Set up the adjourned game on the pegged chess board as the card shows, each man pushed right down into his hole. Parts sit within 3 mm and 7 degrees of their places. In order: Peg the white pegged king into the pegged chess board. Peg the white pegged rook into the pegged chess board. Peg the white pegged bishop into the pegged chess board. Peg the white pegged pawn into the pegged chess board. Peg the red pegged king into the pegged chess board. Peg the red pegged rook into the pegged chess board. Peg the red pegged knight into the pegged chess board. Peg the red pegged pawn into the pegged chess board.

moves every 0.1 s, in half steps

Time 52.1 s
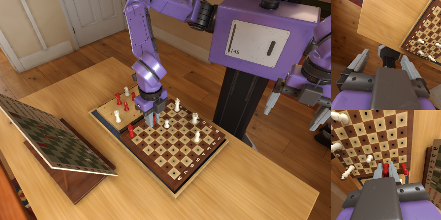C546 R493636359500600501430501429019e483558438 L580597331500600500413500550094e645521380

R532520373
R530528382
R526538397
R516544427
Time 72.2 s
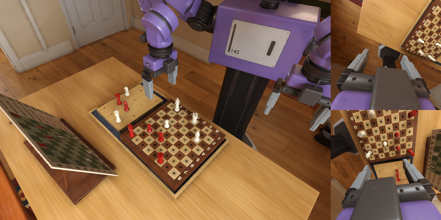C546 R500611377500600500430500429094e484545459 L580597331500600500413500550094e645521380

R510498510
hold
hold
hold
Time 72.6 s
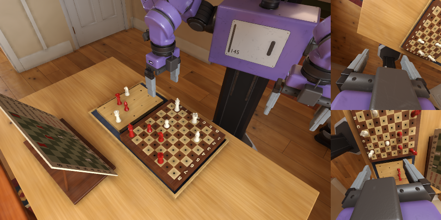C546 R502610378500600500429500429094e484545460 L580597331500600500413500550094e645521380

hold
hold
R501500498
hold
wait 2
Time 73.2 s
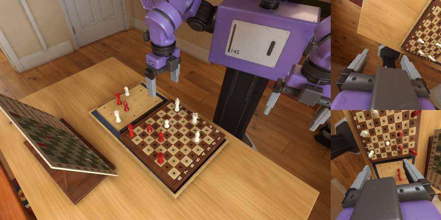C546 R502610378500600500430500429094e484545459 L580597331500600500413500550094e645521380

hold
hold
hold
hold
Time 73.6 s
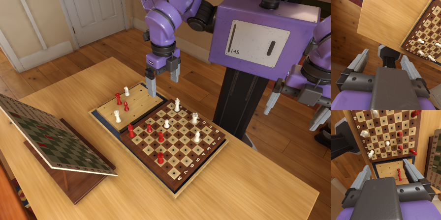C546 R502610378500600500430500429094e484545459 L580597331500600500413500550094e645521380

hold
hold
hold
hold
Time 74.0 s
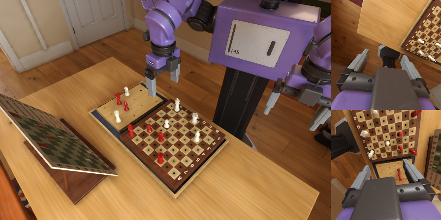C546 R502610378500600500430500429094e484545459 L580597331500600500413500550094e645521380

done
